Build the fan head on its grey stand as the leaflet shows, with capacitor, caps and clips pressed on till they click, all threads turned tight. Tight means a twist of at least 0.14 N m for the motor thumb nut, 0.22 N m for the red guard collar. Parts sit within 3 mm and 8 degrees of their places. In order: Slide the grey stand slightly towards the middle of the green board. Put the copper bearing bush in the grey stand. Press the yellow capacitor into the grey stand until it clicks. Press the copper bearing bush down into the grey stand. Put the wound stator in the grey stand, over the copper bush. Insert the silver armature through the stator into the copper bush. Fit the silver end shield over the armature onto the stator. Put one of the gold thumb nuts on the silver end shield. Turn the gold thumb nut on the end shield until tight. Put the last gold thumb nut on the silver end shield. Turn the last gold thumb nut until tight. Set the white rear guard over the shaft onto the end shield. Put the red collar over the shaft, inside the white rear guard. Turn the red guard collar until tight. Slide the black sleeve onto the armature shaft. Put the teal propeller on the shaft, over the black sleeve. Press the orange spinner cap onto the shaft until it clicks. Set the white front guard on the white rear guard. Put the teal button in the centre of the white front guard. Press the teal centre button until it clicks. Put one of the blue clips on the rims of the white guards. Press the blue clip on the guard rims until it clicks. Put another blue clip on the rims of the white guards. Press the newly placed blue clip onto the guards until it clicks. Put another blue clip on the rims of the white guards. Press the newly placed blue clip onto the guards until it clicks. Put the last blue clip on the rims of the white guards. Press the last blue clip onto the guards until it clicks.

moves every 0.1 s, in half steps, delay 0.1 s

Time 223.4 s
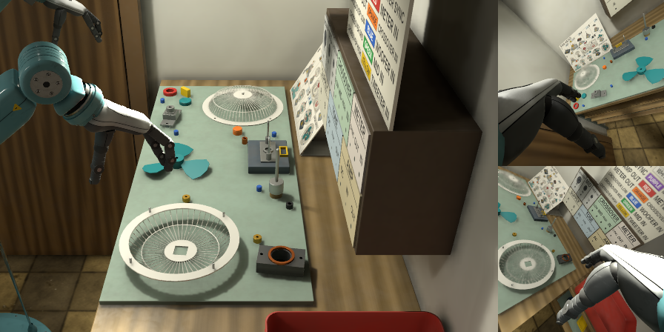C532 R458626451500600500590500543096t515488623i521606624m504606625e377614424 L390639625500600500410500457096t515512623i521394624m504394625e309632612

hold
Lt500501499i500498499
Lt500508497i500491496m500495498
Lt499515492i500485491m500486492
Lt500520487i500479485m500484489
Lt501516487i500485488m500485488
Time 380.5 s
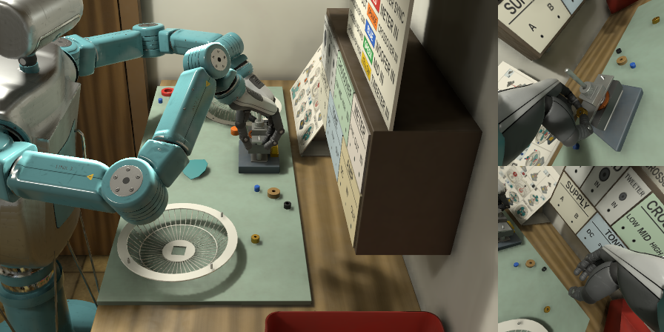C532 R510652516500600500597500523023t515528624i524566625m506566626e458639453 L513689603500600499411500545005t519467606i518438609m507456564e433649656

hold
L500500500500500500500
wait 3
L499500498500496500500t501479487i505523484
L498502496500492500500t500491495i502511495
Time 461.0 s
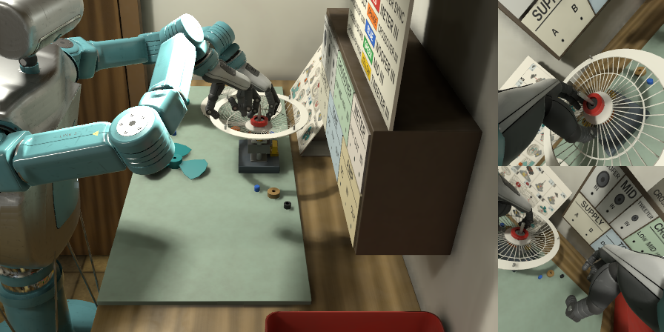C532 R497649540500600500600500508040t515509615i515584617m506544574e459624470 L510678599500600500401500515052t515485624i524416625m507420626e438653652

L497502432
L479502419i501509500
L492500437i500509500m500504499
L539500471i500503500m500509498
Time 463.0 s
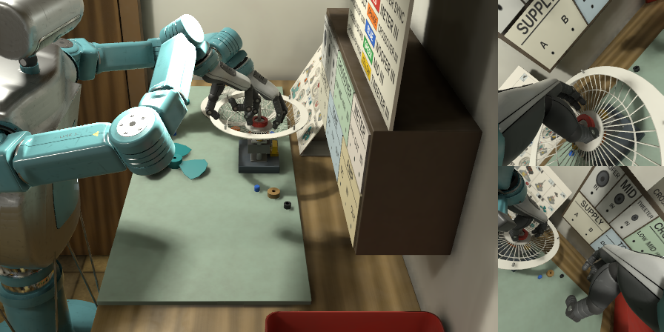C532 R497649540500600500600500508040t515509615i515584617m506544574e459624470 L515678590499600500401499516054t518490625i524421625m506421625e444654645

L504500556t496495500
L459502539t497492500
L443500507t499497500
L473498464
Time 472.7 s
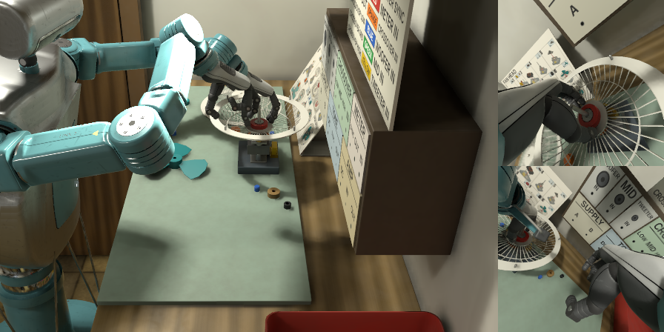C532 R497649540500600500600500508040t515509615i515584617m506544574e459624470 L512679592499600498417498444050t515486624i524421625m506420625e451650636

L500498500501402502500e538432434
L501498502500436500500e521452458
hold
L500502500500496500500
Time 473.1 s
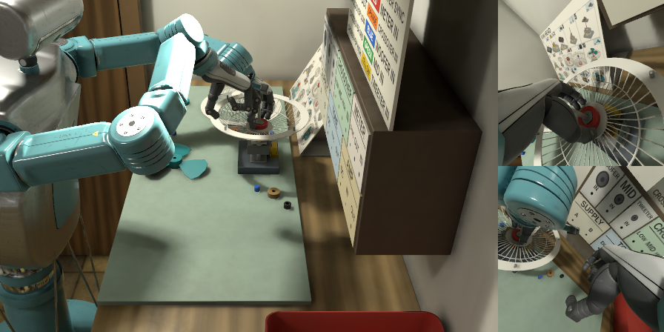C532 R497649540500600500600500508040t515509615i515584617m506544574e459624470 L512679592499600498452498412051t515487624i524421625m506421625e456641627

L500500500t500499500
hold
hold
L500500500500504500500i500502500m500502500
L500500500500508500500t500500501i500504500m500505500e496488506
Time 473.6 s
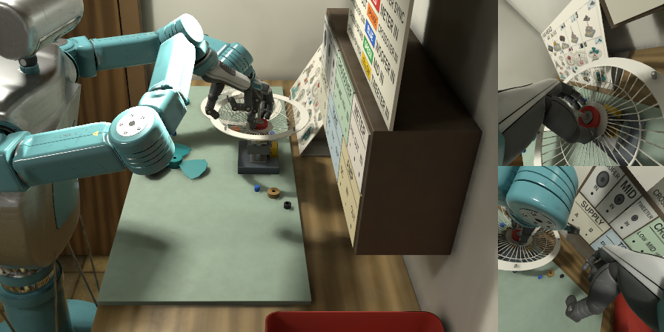C532 R497649540500600500600500508040t515509615i515584617m506544574e459624470 L512679592499600498452498412051t515487624i524421625m506421625e456641627

L500500500500510500500t500500501i500504500e496484509
L500500500500510500500t500500499i500504500m500505500e496484509
L500502500500510500500t500500499i500504500m500505500e496488509
L500500500500512500500i500504500m500505500e493484513
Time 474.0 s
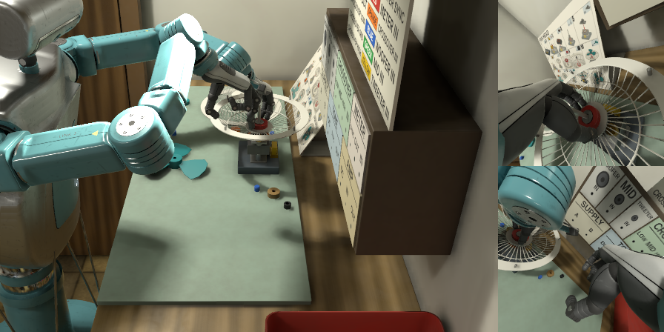C532 R497649540500600500600500508040t515509615i515584617m506544574e459624470 L512679592499600499446498416045t515487624i524426625m506427625e455638629

L500500500500530500500i500504500m500505500
L500500500500548500500i500504500m500505500e480490539
L500500500499556498500i500499500m500505500
L499498498497558499500t500489499i500504499m500503498
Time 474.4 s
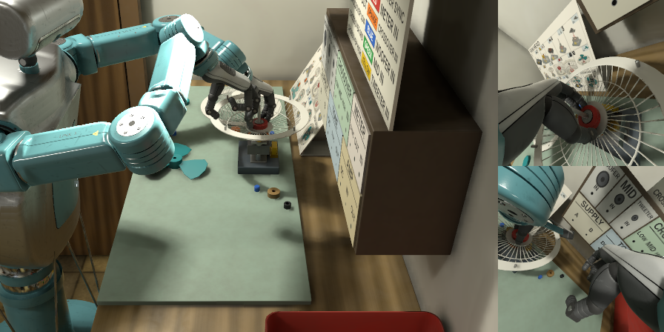C532 R497649540500600500600500508040t515509615i515584617m506544574e459624470 L512679592499600499426499433042t515487624i524429625m506433625e451636636

L499500498497558499500t501478497i499509498m500507497
L501500497499558498500t502471494i498514497m500511495
L501498497499558498500t502477495i498513497m500510496
L501498497500558500500t502477495i498514497m500512496
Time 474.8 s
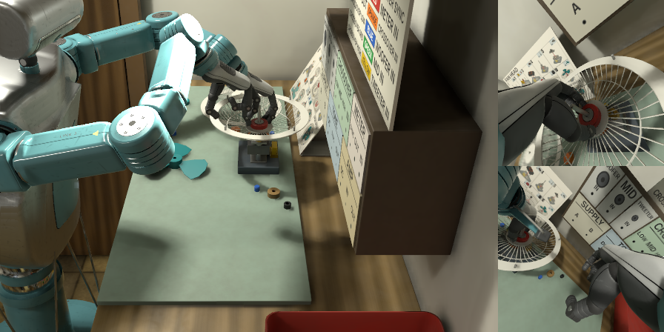C532 R497649540500600500600500508040t515509615i515584617m506544574e459624470 L512679592500600499405499469036t516481624i524428625m506433625e445638645

L500498496500558500500t501476494i499515496m500512495
L498498496497556499500t499476494
L497498495497542499500t497476494i499516496
L496498493500528500500
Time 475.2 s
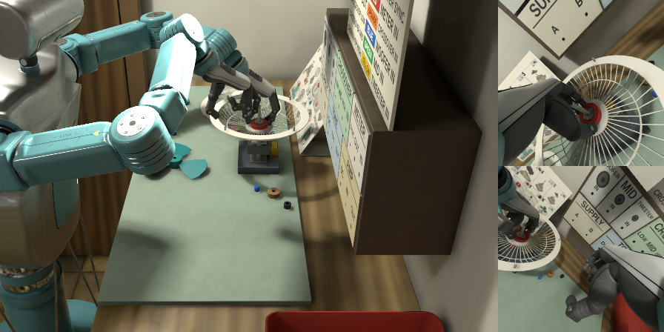C532 R497649541500600500600500508040t515509615i515584617m506544574e459624470 L513679593500600499400500508035t521480624i523427625m505434625e440640651

L499498498500492500500t493477494
hold
hold
hold
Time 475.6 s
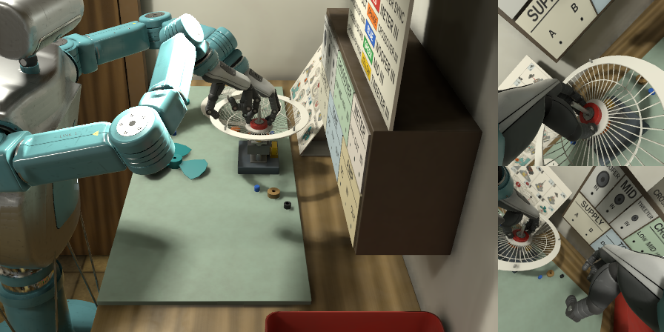C532 R497649540500600500600500508040t515509615i515584617m506544574e459624470 L513679593500600499400500507035t519480624i524427625m505434625e441640650

Lt494477494
hold
hold
Lt493477493
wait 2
Lt495486497i499510498m500507497
Lt500498500i500502500m500501500
Lt501501500i500499500m500499500
Lt501501500i500499500m500498500
Lt500502500i500498500m500498500
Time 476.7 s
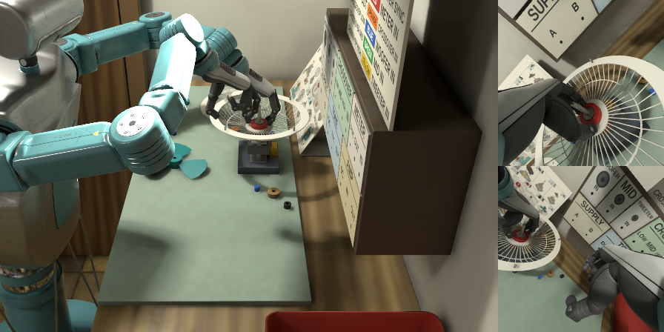C532 R497649540500600500600500508040t515509615i515584617m506544574e459624470 L513679593500600499400500507039t519482624i524425626m505432625e441640650

Lt500502500i500498500m500497500
Lt499505500i500494500m500490500
Lt498503500i500496500m501488500
Lt497501500i500499500m501493500
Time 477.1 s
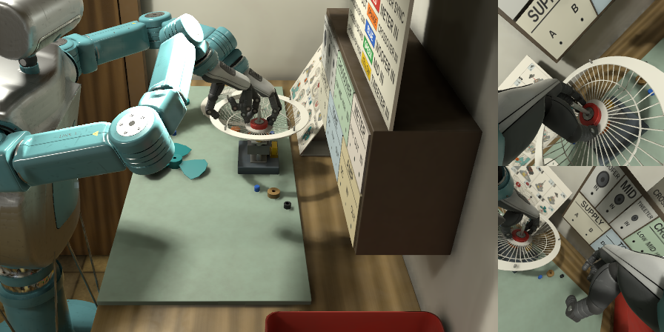C532 R497649540500600500600500508040t515509615i515584617m506544574e459624470 L513679592500600499400500507050t518486624i524420626m505422625e441640650

hold
R498498496500498500500 L500498500
R495494489500494500500 L500488500
R488488477500490500500 L500468500
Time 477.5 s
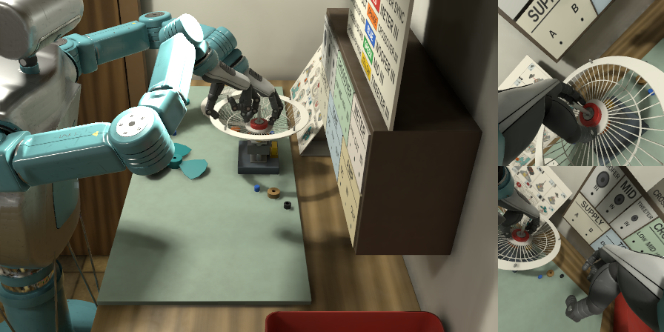C532 R496649539500600500599500510040t515509615i515584617m506544574e459624468 L513678592500600499400500507050t516486624i524421626m506420625e441639650

R482480460500482500500 L500444496
R475470443500472500500 L505438479500496500500t499495500i500505500m500504500
R468464429500466500500 L517456442500486500500t499489500i500510500m500510500
R465460422500464500500 L528480409500480500500t500496500i500501500m500501500e558474419
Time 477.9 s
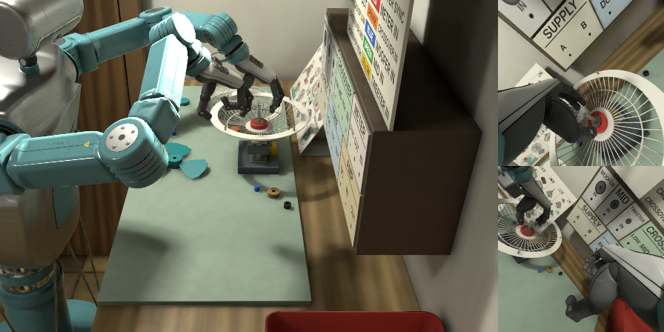C532 R491643528500600500596500528040t515509615i515584617m506544574e456624455 L514667587500600498400500503041t515481624i524426626m506425625e445634645

R465460417501462502500 L532494396503478501500t501483497i499508498m500507498e558476403
R464458420499462503500 L532498396502478499500t500499500i500505500m500504500e554480394
R462458421498462501500 L530498395502476499500t500499501
R464460424500462500500 L531502397500476500500t500504501i501499500
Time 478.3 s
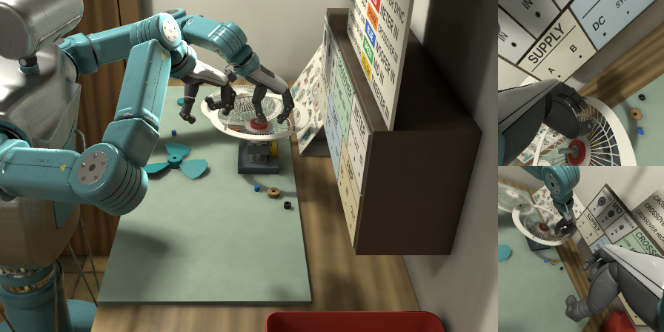C532 R483634511500600500584500554040t515509615i515584617m506544574e449626439 L521666565499600500401499486028t515474624i523432625m506430625e457630622

R469466430501466502500 L532506396500478500500t501482496i499508498m500508498
R476472445499474503500 L531520401501480497500t500500501i500501500m500501500
R484480463498482501500 L527542412501480497500t500503501i500499501m500500501
R490488480500490500500 L521562431499484498500
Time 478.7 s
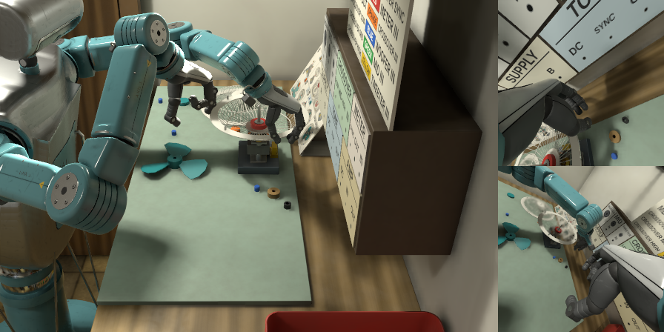C532 R478628499500600500571500570040t515509615i515584617m506544574e443627430 L527671544499600500405499470023t515471624i523434625m506433625e461631596

R495496491 L514574452500490500500e497532437
L508578476e499534467
L504576489499498498500e501536488
L501568497
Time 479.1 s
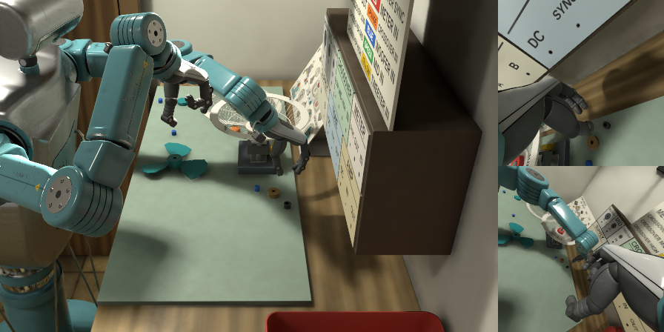C532 R477627498500600500570499571040t515509615i515584617m506544574e443627430 L529686537499600500406499465026t515474624i524433626m506432626e460639587

L500548500
L500528500
L500512500
hold
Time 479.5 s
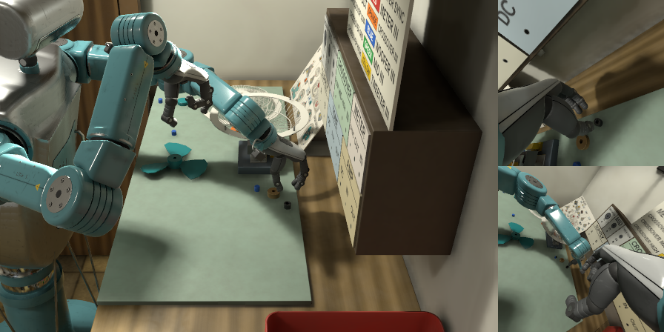C532 R477627498500600500570500571040t515509615i515584617m506544574e443627430 L529694537500600500406500465026t515474624i524433626m506432626e460643587

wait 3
L500506500
L501514502
L501528502
L501538502502500499500
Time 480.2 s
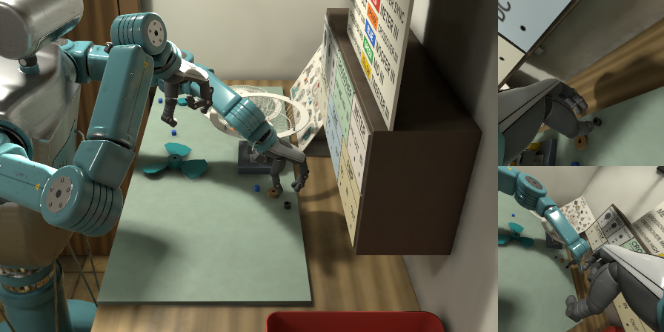C532 R477627498500600500570500571040t515509615i515584617m506544574e443627430 L529696537500600500406500465026t515474624i524433626m506432626e460645587

L500544500
L500542500
L500530500
L500520500
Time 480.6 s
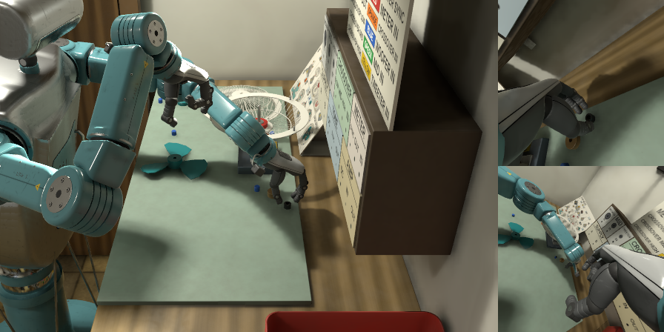C532 R477627498500600500570500571040t515509615i515584617m506544574e443627430 L529705537500600500406500465026t515474624i524433626m506432626e460649586

hold
hold
L500500500
Lt500495500i500506500m500506500
hold
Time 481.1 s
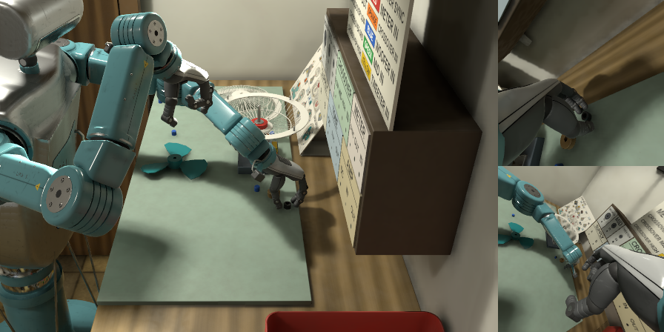C532 R477627498500600500570500571040t515509615i515584617m506544574e443627430 L529706537500600500406500465026t515474624i524433626m506432626e460650586

Lt500495500i500506500m500506500
Lt500496500i500506500m500506500
Lt500496500i500506500m500506500
Lt499500500i500507499m500506499
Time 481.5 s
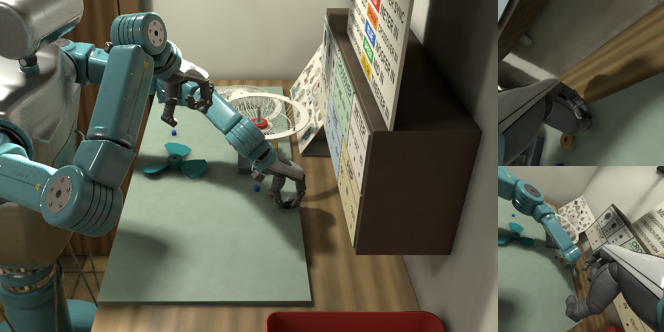C532 R477627498500600500570500571040t515509615i515584617m506544574e443627430 L529706537500600500406500465013t516468625i524440626m506440626e460650586

Lt500495498i500503498m500502498
Lt501489496i499503498m500503497
Lt502483495i499504498m500504497
Lt501486496
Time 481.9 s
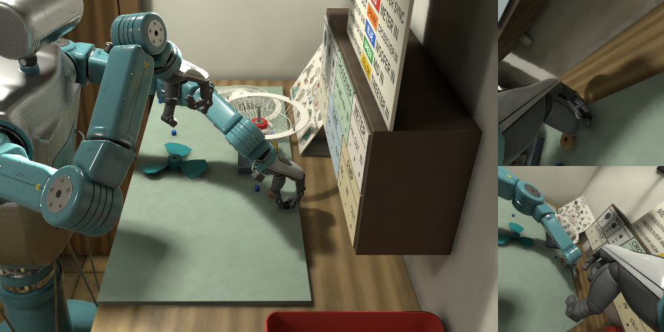C532 R477627498500600500570500571040t515509615i515584617m506544574e443627430 L529706537500600500406500465010t515467624i524442625m506442625e460650586

Li498506498m500506498
Lt501489497i498507498
hold
hold
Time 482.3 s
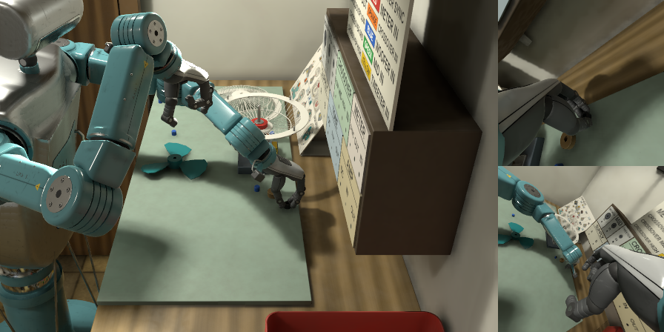C532 R477627498500600500570500571040t515509615i515584617m506544574e443627430 L529706537500600500406500465010t515467624i524442626m506442625e460650586

hold
hold
L500490500
L500476500
L500452500
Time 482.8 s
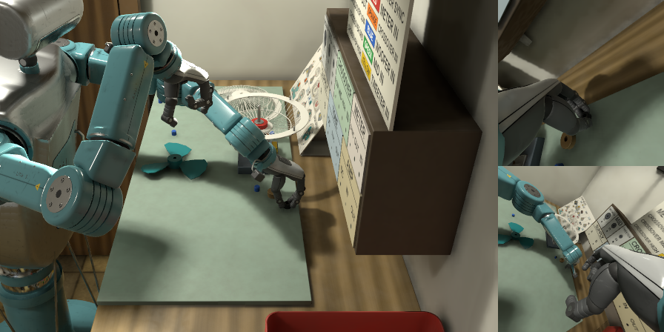C532 R477627498500600500570500571040t515509615i515584617m506544574e443627430 L529705537500600500406500465010t515467624i524442626m506442625e460649586

L500428500e505458504
L500408500e502446504
L499398503e500444504
L494396514500504500500e501444520
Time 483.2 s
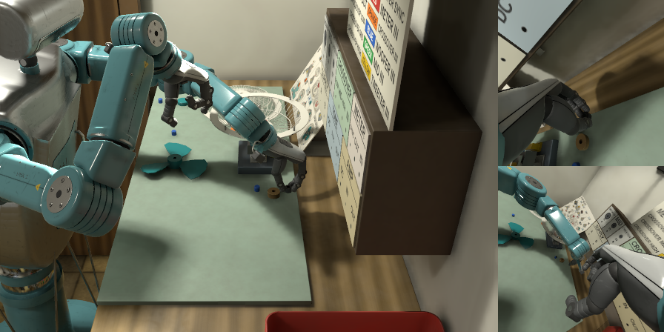C532 R477627498500600500570500571040t515509615i515584617m506544574e443627430 L529689537500600500406500465010t515467624i524442626m506442625e460639587

L490400530500508500500
L483414556500514500500
L475434575501520502500
L472454591501524502500
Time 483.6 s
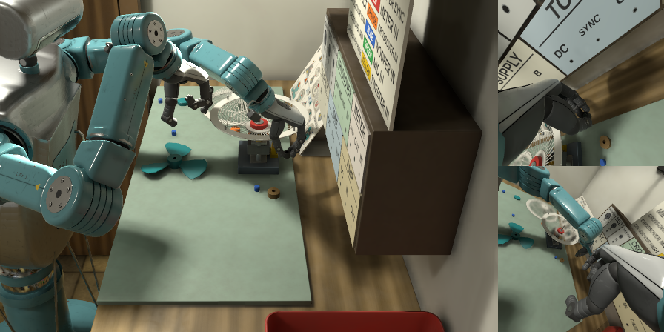C532 R477627498500600501570499571040t515509615i515584617m506544574e443627430 L527669546501600500404501473010t515467624i524442626m506442625e460630602

L468470597498526501500t502487496e478490625
L468480601498528501500
L468482604501528502500
L467482602501528502500
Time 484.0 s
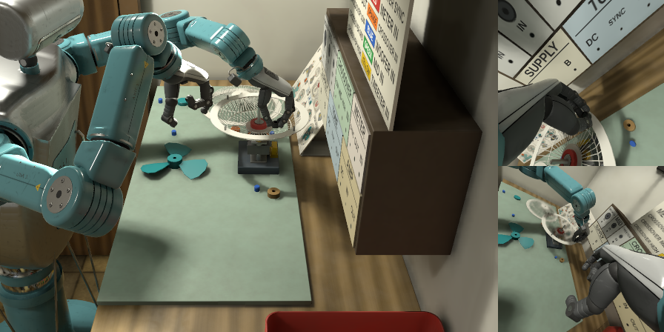C532 R477627498500600501570499571040t515509615i515584617m506544574e443627430 L520662567501600500400501492010t516467624i524442626m506442625e454629628

L468482600501528502500
L472484591499524503500
L477488574498520501500e452504565
L484502548500514500500
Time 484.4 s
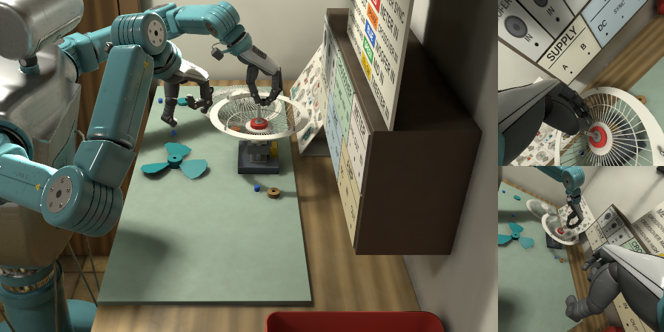C532 R477627498500600501570499571040t515509615i515584617m506544574e443627430 L514659587500600500401500511010t516467624i524442626m506442625e444631646

L492512524
L499512507501502502500
hold
hold
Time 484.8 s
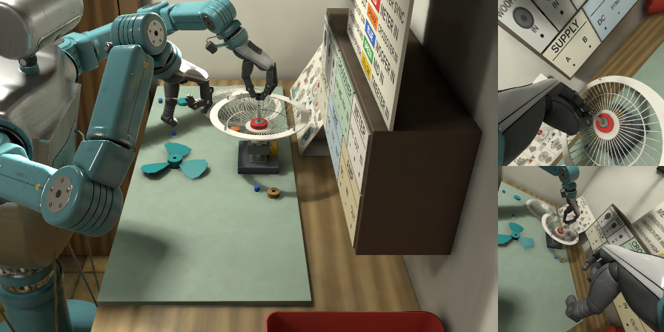C532 R477627498500600500570500571040t515509615i515584617m506544574e443627430 L512660592500600500401500516010t516467624i524442626m506442625e441632649

hold
hold
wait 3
L500504496
L500510491
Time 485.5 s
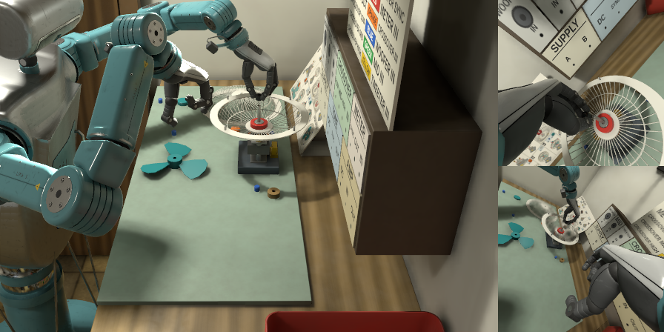C532 R477627498500600500570500571040t515509615i515584617m506544574e443627430 L512660591500600500401500516010t516467624i524442626m506442625e442632648

L502516490
L502516495
L500514500
L501514502
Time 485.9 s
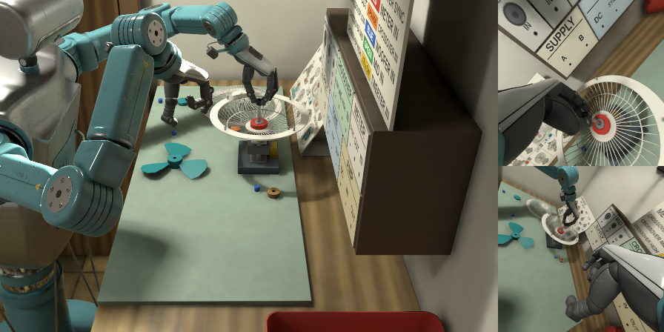C532 R477627498500600500570500571040t515509615i515584617m506544574e443627430 L512664590500600500401500516010t516467624i524442626m506442625e442634648

L500512500
hold
hold
hold
L500506500
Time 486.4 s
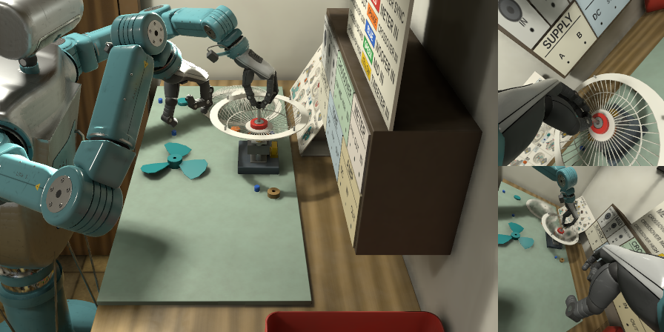C532 R477627498500600500570500571040t515509615i515584617m506544574e443627430 L512665590500600500401500516010t516467624i524442626m506442625e442634648

L501514502
L501528502
L500544500
L500548500
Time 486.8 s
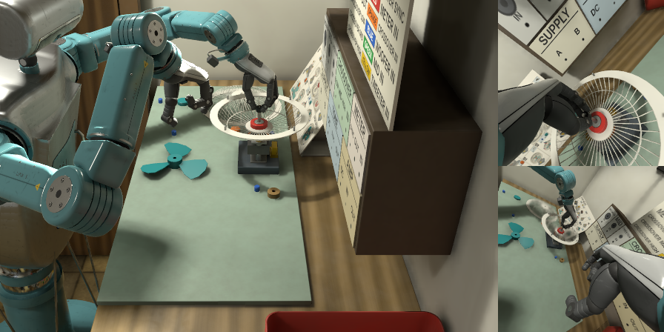C532 R477627498500600500570500571040t515509615i515584617m506544574e443627430 L512671590500600500401500516010t516467624i524442626m506442625e442637649

L500536500
L500520500
hold
hold
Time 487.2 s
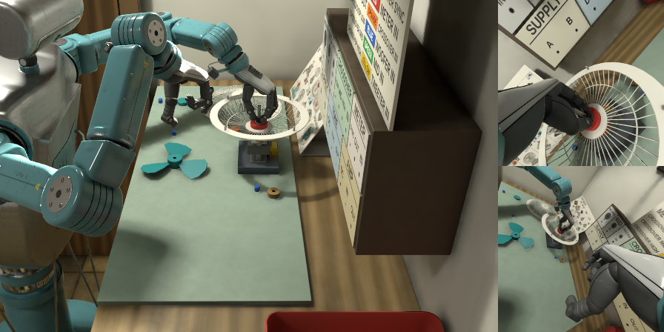C532 R477627498500600500570500571040t515509615i515584617m506544574e443627430 L512676590500600500401500516010t516467624i524442626m506442625e441639649

hold
Lt500494499i499503499m500503499
Lt500499500i500501500m500501500
Lt500501500i500499500m500499500
Lt500501500i500498500m500498500
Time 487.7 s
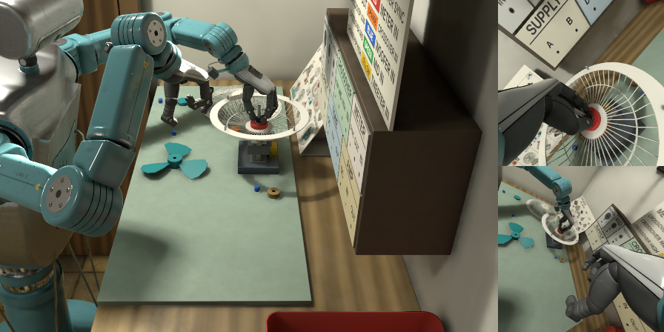C532 R477627498500600500570500571040t515509615i515584617m506544574e443627430 L512676590500600500401500516012t516468625i524441626m506441626e441639649

Lt500502500i500497500m500497500
Lt500502500i500497500m500497500
Lt500506500i500493500m500493500
Lt500503500
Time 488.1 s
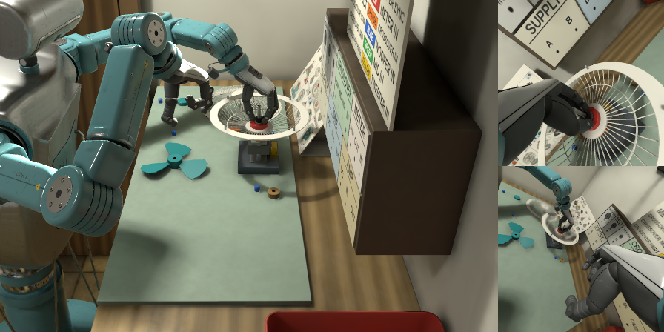C532 R477627498500600500570500571040t515509615i515584617m506544574e443627430 L512676590500600500401500516020t515472625i524437626m506437626e441640649

hold
Li500499500m500499500
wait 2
L500494500
L500484500
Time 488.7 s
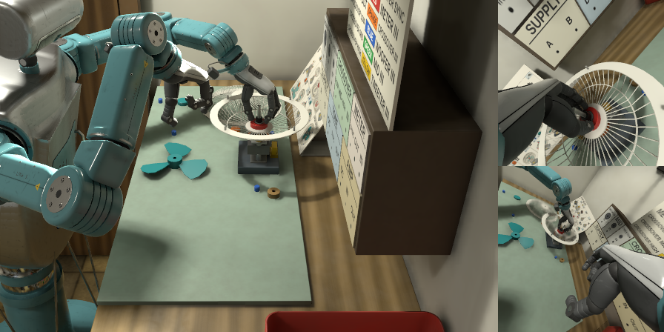C532 R477627498500600500570500571040t515509615i515584617m506544574e443627430 L512676590500600500401500516025t515473625i524433626m506433626e441639649

L500464500
L500438500
L491428500500508500500t500505500i500496500m500496500
L474438497500520500500t500510500i500490500m500490500
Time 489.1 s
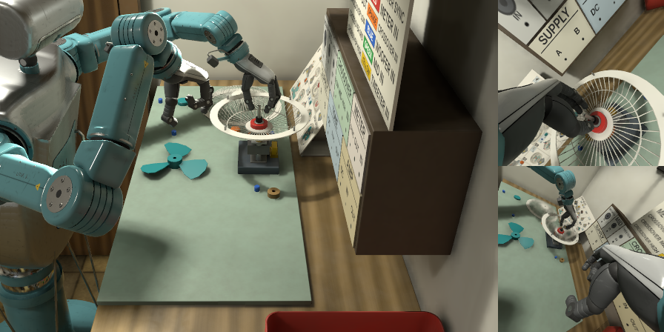C532 R477627498500600500570500571040t515509615i515584617m506544574e443627430 L512664590500600500402500518027t515474625i524432626m506432626e442635649

L460458496500528500500t500512500i500489500m500489500
L453480495500534500500
L450496494500538500500e472500528
L450502494500538500500
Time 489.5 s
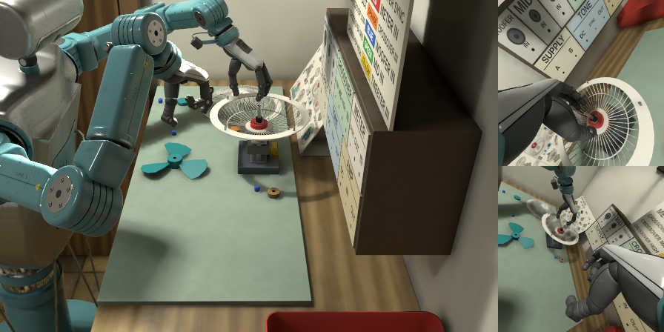C532 R477627498500600500570500571040t515509615i515584617m506544574e443627430 L502659589500600500409500541049t515485625i524421626m507421626e437634653

L450500494500538500500
L450500494501538502500
L450500494501538502500
L450500494498538501500
